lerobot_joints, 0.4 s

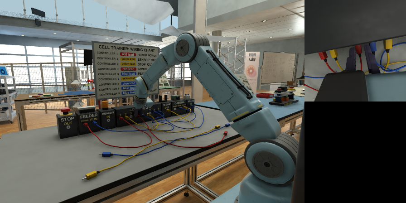R joints -9 36 -5 86 -8 37 -5, 707 53 64, 44 0 -90, -1 -100 0, 21. Torso joints 457. Base. Camera -112 507 293, 81 -56 -17, -57 -82 -1
{"j1.pos": -8.8, "j2.pos": 36.0, "j3.pos": -5.3, "j4.pos": 85.8, "j5.pos": -8.5, "j6.pos": 37.4, "j7.pos": -4.6, "grip.pos": 29, "t1.pos": 456.6, "forward.pos": 0.0, "left.pos": 0.0, "turn_left.pos": 0.0}

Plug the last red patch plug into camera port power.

{"j1.pos": -9.7, "j2.pos": 30.1, "j3.pos": -7.0, "j4.pos": 90.8, "j5.pos": -9.4, "j6.pos": 38.2, "j7.pos": -3.2, "grip.pos": 34, "t1.pos": 456.6, "forward.pos": 0.0, "left.pos": 0.0, "turn_left.pos": 0.0}
